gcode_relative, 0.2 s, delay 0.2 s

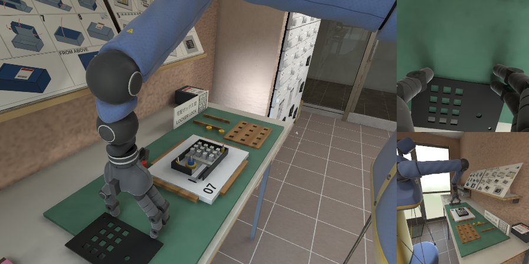R 628 148 35, -1 -10 -100, -99 -11 2, 102, tips 0 -63 177, 15 61 178, -15 62 178. Base. Camera 289 493 522, 41 -79 -46, -87 -49 6

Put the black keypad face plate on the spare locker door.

G91 G1 X0.2 Y1.2 Z0.0 A0.0 B0.0 C0.0 S101.6
